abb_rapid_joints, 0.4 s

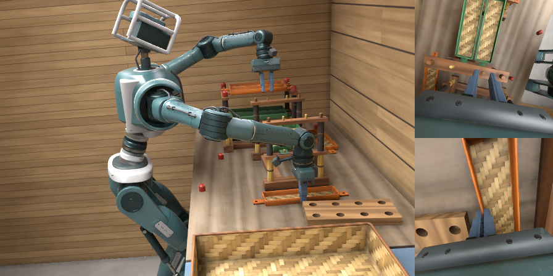R joints 90 69 -108 81 -87 71 20, 462 -477 818, 0 0 -100, 15 99 0, 4. L joints 114 8 -97 65 125 -84 -43, 503 -43 1100, -5 -29 -96, -99 16 0, 22. Torso joints 354. Base. Camera -70 -1678 1478, 18 93 -31, 97 -21 -8
T_ROB_R: MoveAbsJ [89.5,69.2,-108.4,80.7,-86.9,71.2,19.8], vmax, fine, tool0;
T_ROB_R: g_MoveTo 3.7;
T_ROB_L: MoveAbsJ [114.4,8.2,-97.4,64.7,125.0,-84.5,-42.9], vmax, fine, tool0;
T_ROB_L: g_MoveTo 22.5;
Set_torso [353.6];
Set_base [0.0,0.0,0.0];

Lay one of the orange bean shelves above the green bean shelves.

T_ROB_R: MoveAbsJ [90.3,69.6,-108.1,81.2,-87.0,72.1,20.0], vmax, fine, tool0;
T_ROB_R: g_MoveTo 0.0;
T_ROB_L: MoveAbsJ [114.7,9.2,-97.2,66.6,124.9,-84.1,-42.1], vmax, fine, tool0;
Set_base [-0.1,-0.2,0.0];
